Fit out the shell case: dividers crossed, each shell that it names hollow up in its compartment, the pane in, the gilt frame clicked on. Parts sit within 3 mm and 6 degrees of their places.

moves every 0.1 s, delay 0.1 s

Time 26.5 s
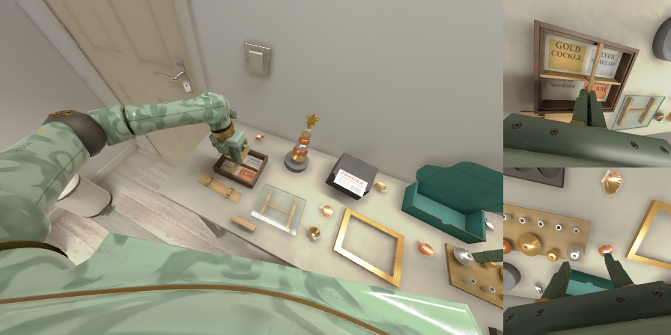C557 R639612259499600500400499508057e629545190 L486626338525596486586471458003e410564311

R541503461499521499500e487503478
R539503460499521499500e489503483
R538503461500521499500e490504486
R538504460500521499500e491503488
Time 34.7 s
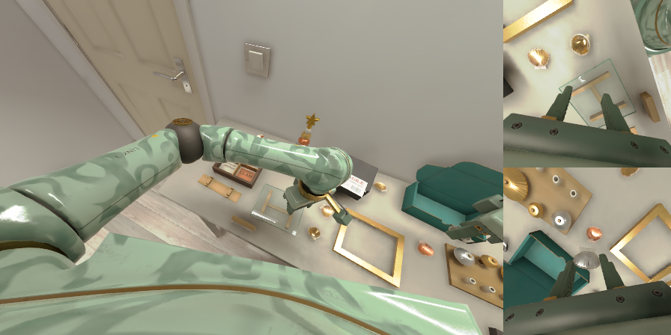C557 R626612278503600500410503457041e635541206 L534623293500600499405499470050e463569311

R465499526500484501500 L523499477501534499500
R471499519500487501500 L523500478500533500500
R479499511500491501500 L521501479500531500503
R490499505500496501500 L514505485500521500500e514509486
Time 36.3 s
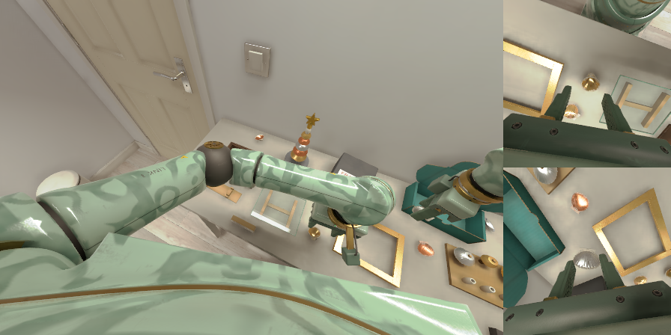C557 R611612288502600500423502436041e637538224 L548626280500600499406501535053e479574300

L497513499500481500500
L497515499500478500500
L497515499500482500500
L498515500500489500500
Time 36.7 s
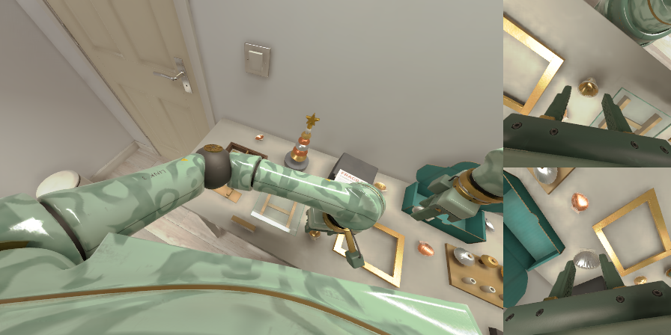C557 R611612288502600500423502436041e637538224 L547632280500600500400500507053e478576300

L499515500
L499513500
L499508500
L500503500500500500497
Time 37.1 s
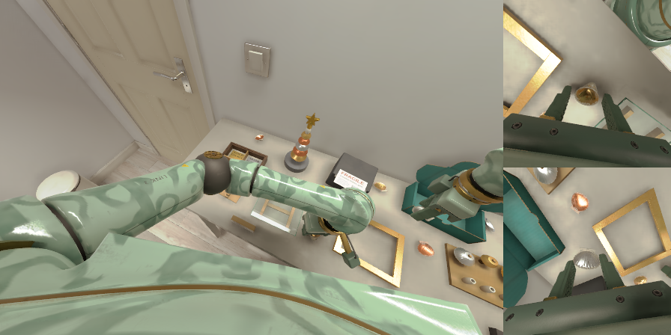C557 R611612288502600500423502436041e637538224 L546638280500600500400500501053e477579298

hold
hold
L499499499501500500497
hold
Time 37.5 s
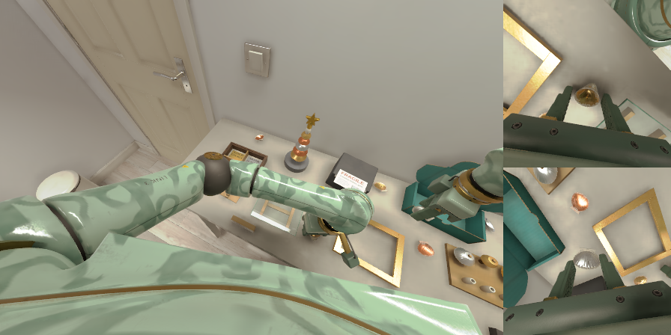C557 R611612288502600500423502436041e637538224 L546638280500600500400500501047e477580298

L500499500500500500497
hold
L500500500500500500497
hold
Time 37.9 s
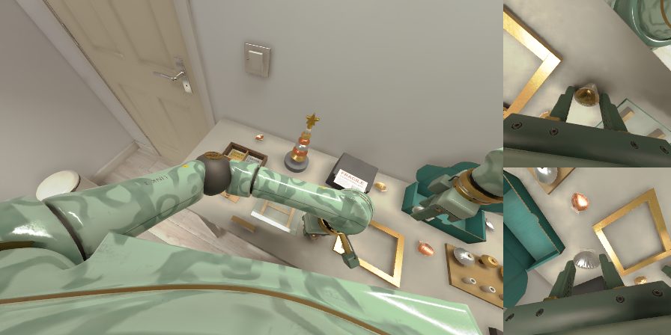C557 R611612288502600500423502436041e637538224 L546638280499600500400499501041e477579298

L499500499500500500497
hold
L500499500500500500497
hold
hold
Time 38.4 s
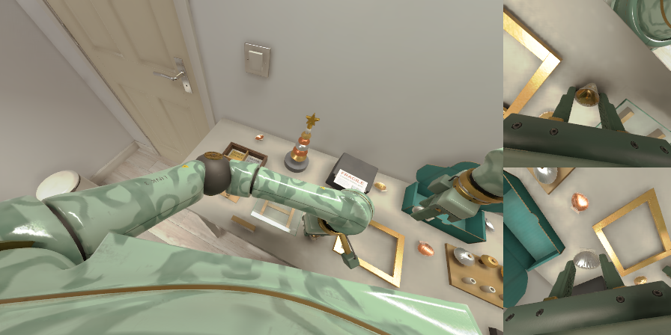C557 R611612288502600500423502436041e637538224 L546638280499600500400499501039e477579298

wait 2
L499488500
L498476501500498500500
L492473509500490500500
L484477519500480500500
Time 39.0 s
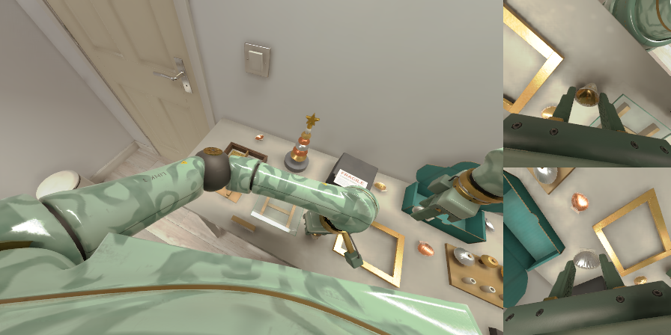C557 R611612288502600500423502436041e637538224 L546633280500600500400500500039e477577300

L476486528500472499500e474491519
R498500500500499499500 L472494533500466499500e468495518
R489500503500495500500 L470499533499464500500e468495517
R478500507500490500500 L470499534499464500500e469494515
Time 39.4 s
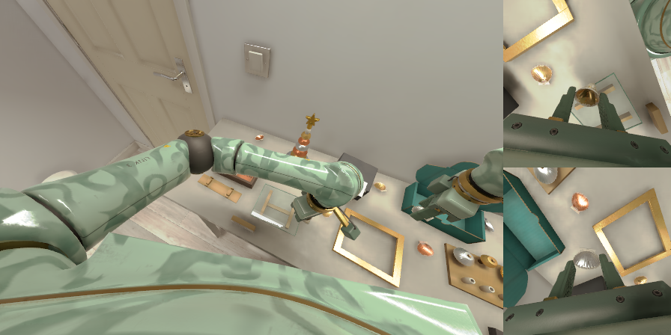C557 R611612288502600500423502436041e637538224 L537627291500600501408501461039e467572308

R467499512500485500500e498493530 L471498534500464500500
R457500515499481501500 L470498534500464500500
R453500515499479501500 L471499534500465500500
R451502515499478501500 L471499534500465500500
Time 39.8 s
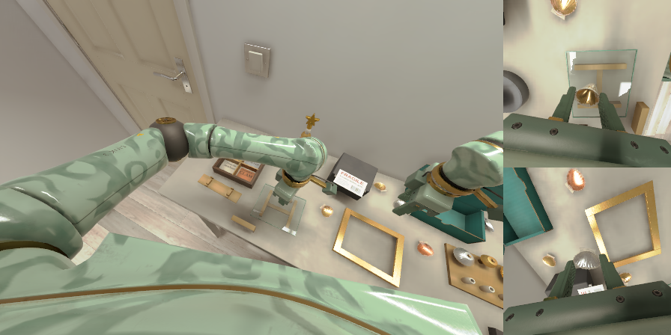C557 R598612293502600500438501421041e636536237 L524626306500600500442500418039e452569314

R452502515500478501500 L471498533500465500500
R451502515500477501500 L471498534500464500500
R451502514500475501500 L471498533500465500500
R451503513499473501500e473497546 L471498533500465500500
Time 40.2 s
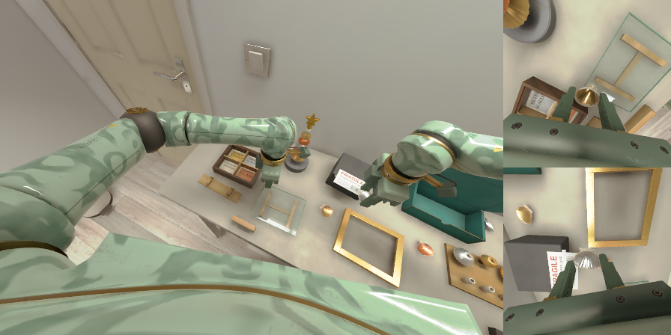C557 R577613300502600500469500405041e629536258 L511625321500600500493500400039e439566317

R450504513499472502500e469497545 L470498534501464500500
R450505513500472502500 L470498534501464500500
R452505512500472502500 L470498534500464500500
R455505510500474501500 L471498534500464500500
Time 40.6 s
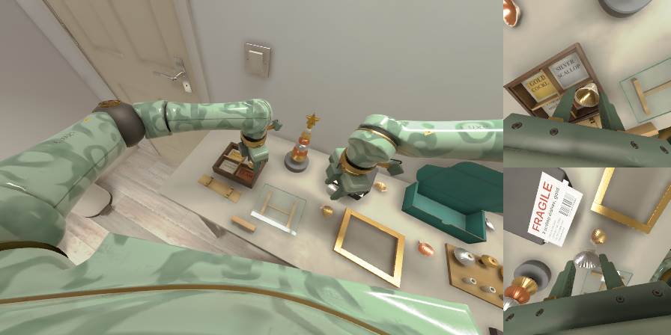C557 R556615305501600499510499401041e616534277 L498624335499600501546501411039e429562317

R465504507500480501500 L472498533500465500500
R477502504500486501500 L474499530501468499500
R489501502500493501500 L481504521501477500500
L490509511500487500500
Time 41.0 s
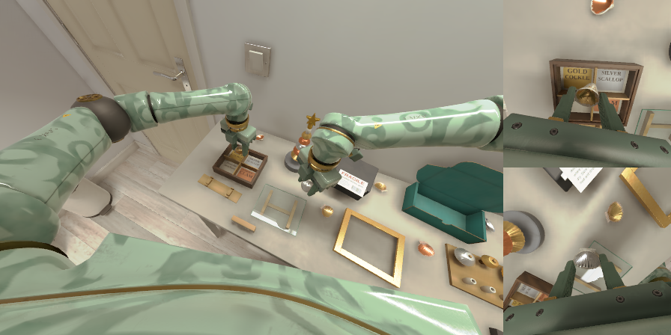C557 R540617309500600498541498409041e603535288 L486624350500600500584500446039e423559317

R500500500 L497507504500495500500
L499502501
hold
hold
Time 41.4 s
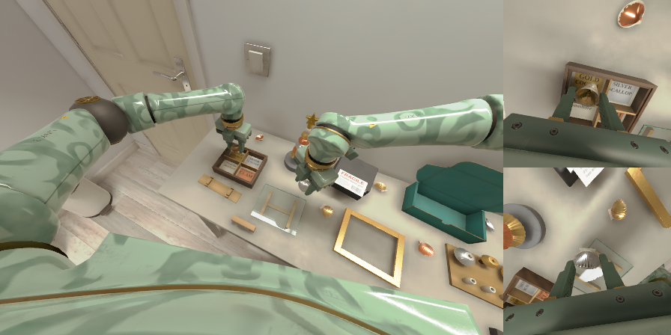C557 R539617309500600498542498409041e602536288 L483627353500600500590500457039e422560316

L501506499
L501513499
L500517499
L500517499
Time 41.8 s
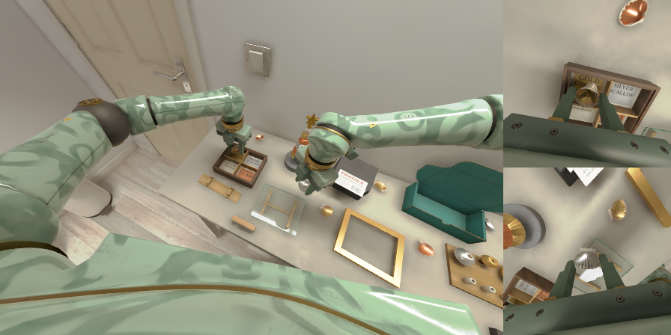C557 R539617309500600498542499409041e603536288 L483630353500600500590500457039e423561316

L500515500
L500511499
L500505500
L500502499500500500505
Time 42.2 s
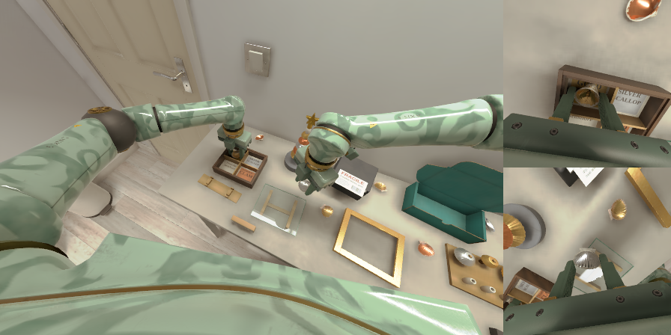C557 R539617309500600498542499409041e603536288 L483636353500600500590500457039e424565315

hold
L500500500
L500499500
hold
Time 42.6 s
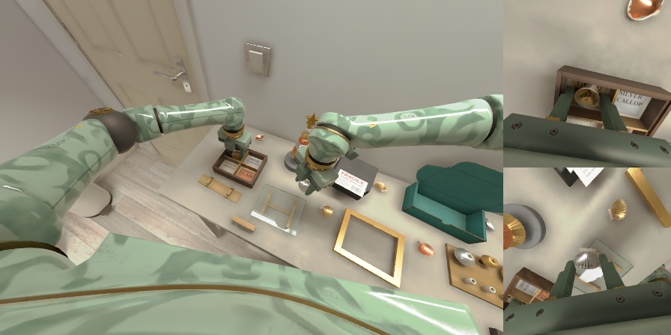C557 R540617309500600498542499409041e603536288 L483637353500600500590500457044e424565315

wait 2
L500488500
R498499500500499500500 L499477501501499499500
R490500505500494500500 L492471507504494499500
R479501512500489500500 L483469515506488499505
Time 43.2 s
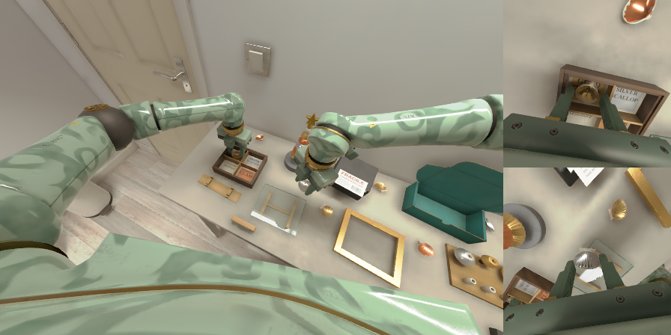C557 R539617309500600498542498409041e602536288 L483632353500600501590500457044e423563316

R467502519500483501500 L474475524509481498500
R459503524500478501500 L468483530512476497504
R457504528500475501500 L466485533513475497500
R459505530500475501500 L467486530513477497500
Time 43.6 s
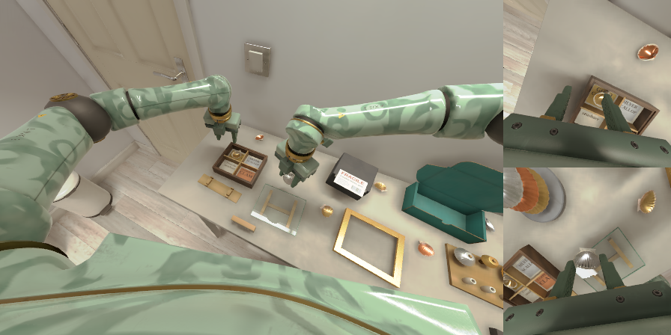C557 R526618317499600497563498423041e589536296 L472621363501599514599502483052e413557315

R462507535501479501500 L474488524511481498500
R466508538501485501500 L482492516507487499500
R470509540500487501500 L491496508504493499500
R475511539500489501500 L497498502501498500500
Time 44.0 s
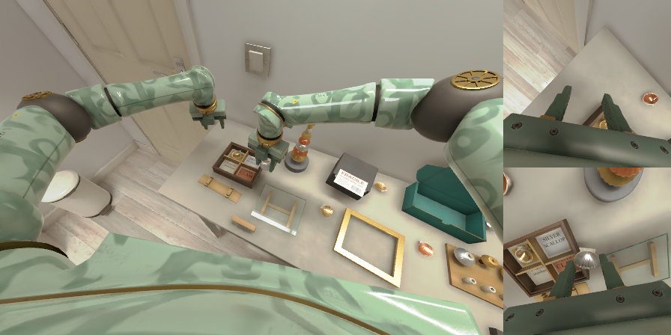C557 R510621332499600497584499446041e568540301 L461616373497596529599499512052e407555313

R484513528501492501500
R492514516
R497509507501498500500
R500503502501499500500
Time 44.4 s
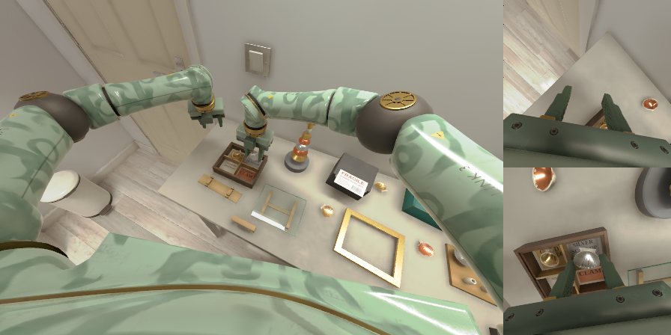C557 R502626345498600496590500457041e552547301 L460616374497595530599499514052e407555312

hold
hold
R500506500500502500500
R500512500500503500500
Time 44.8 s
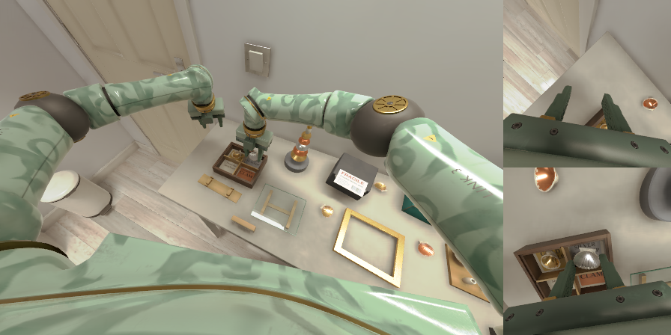C557 R501627345498600497591500458041e551548300 L460616374497595530599499513052e407555312

R500516499 L500500500
R500517499
R501515499
R501511500
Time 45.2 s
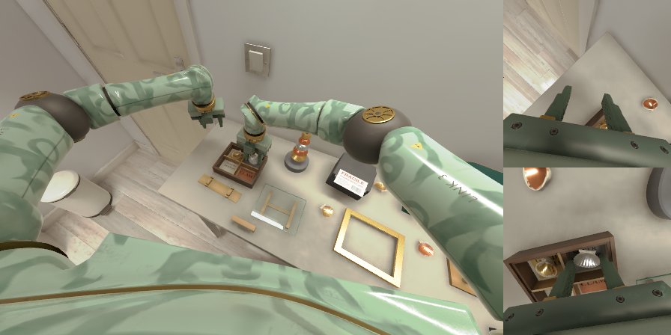C557 R501634345498600497589500455041e549553299 L460616374497595530599499513052e407555312

R500506500
R499503499500500500505
hold
R500500500
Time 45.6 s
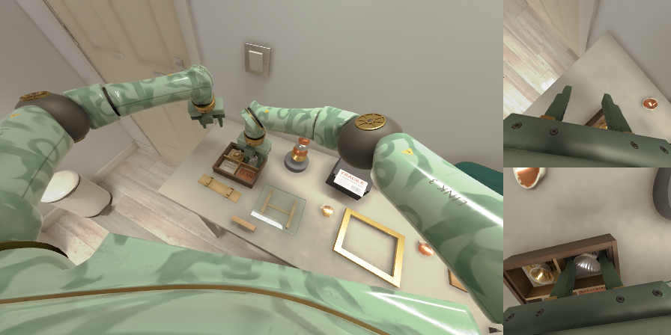C557 R501637346498600497589500455043e548555299 L460616374497595530599499513052e407555313

hold
hold
hold
R501500501500506500500
R501499502500511500500
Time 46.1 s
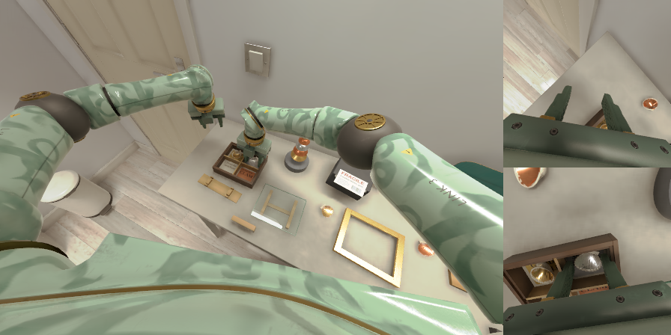C557 R501637346498600497589500454046e548555299 L460616374497595530599499513052e407555313

R501499502500508500500
hold
hold
R499500499500500500497
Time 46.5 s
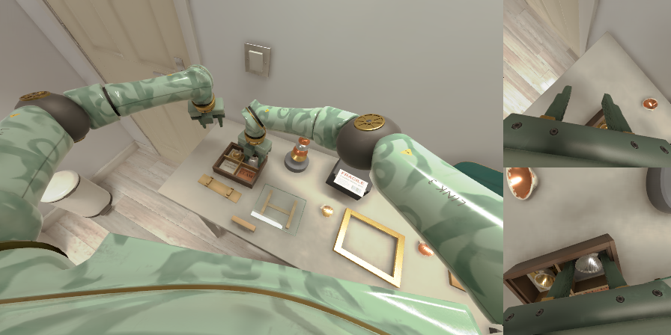C557 R502637346498600497584500446046e548555299 L460616374497595530599499513052e407555312

hold
R500500499500500500497
R500499500501500500497
hold
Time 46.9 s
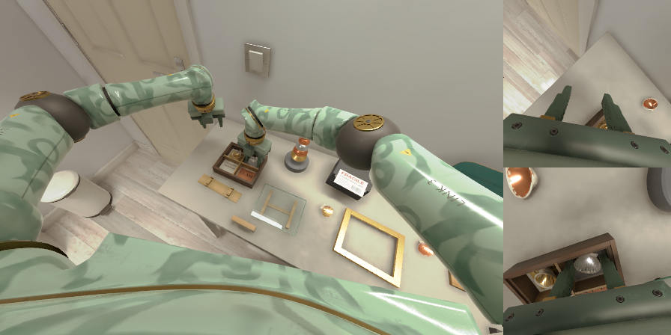C557 R502637346498600497584500446041e547555299 L460616374497595530599499513052e407555312

R501500500500500500497
hold
hold
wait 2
R500499499500494500497
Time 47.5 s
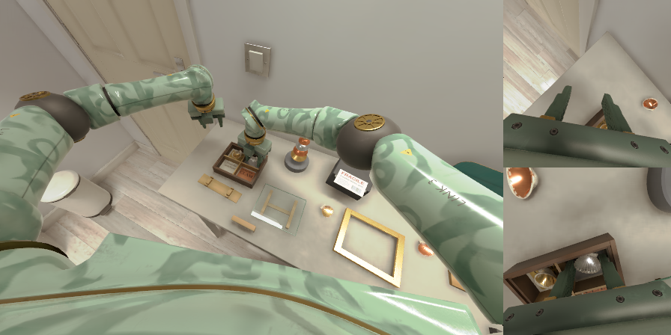C557 R502637346498600497584500446041e548555299 L460616374497595530599499513052e407555313

R500499499500488500500
R499499498500485500500
R499499498500483500500
R499499498500482500500
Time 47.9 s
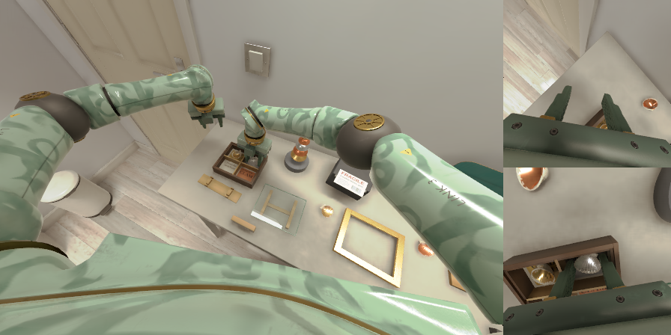C557 R502637346499600497591500459041e547555299 L460616374497595530599499513052e407555312

R499500499500484500500
R499500499500489500500
R500500499500493500500
hold
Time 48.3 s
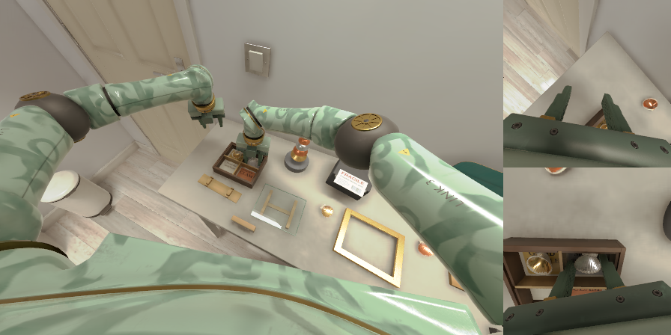C557 R501637346499600496598500481041e546554299 L460616374497595530599499513052e407555312

R500500499500500500504
hold
hold
hold
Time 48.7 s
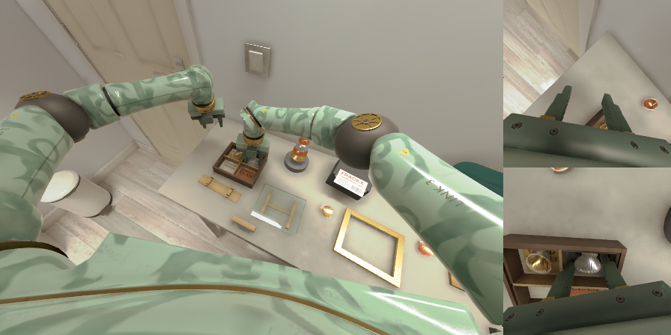C557 R501637346499600496599500483045e546554299 L460616374497595530599499513052e407555312

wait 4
R501500499
hold
hold
hold
R500492499
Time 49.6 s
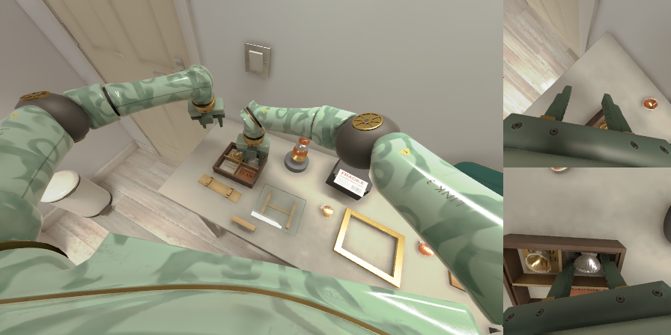C557 R501637345499600496599500483045e547554299 L460616374497595530599499513052e407555313

R501482499
R504472495501500501500
R509468487501502502497 L502499499
R519478474501504503500 L511500499501498500500
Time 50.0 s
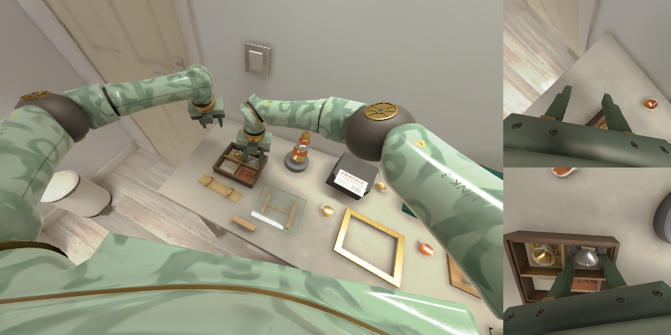C557 R502630344499600497599500483045e552549300 L460616374497595530599499513052e407555312

R527492462502505504500e557488498 L522502499502497500500
R531498456502506505500e561494492 L533505499503495499500
R531499455502507506497 L542506498504494499500
R531500455501506505500 L546506497504493499500
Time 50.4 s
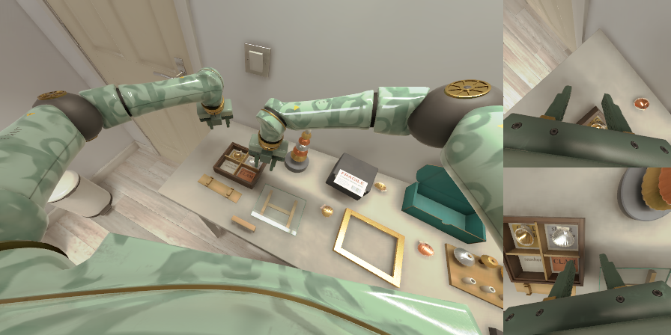C557 R512625330494600501597507476042e575542300 L469618374496595532598498518052e414556315

R531500454501506505497 L548506498504493499500
R531500454502506505500 L548507498504493499500
R531500455502506505497 L548506497504493499500
R531500456502507505500 L546506497504493499500
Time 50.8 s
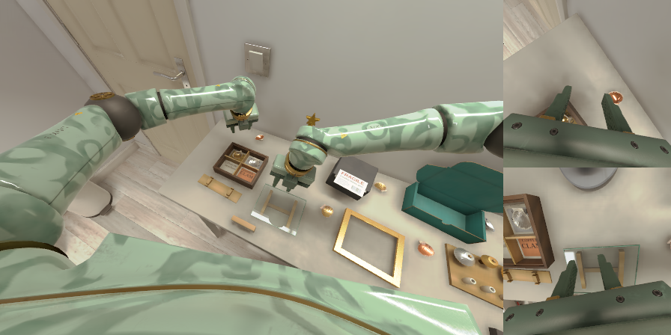C557 R526624310486599505593515467036e597541292 L489621374493593536596496528052e432559318

R529501459501506504500 L542506498504494499500
R520506470501504503500 L529509500503496500500
R510510483500502502500 L515511503
R503507493 L504507504
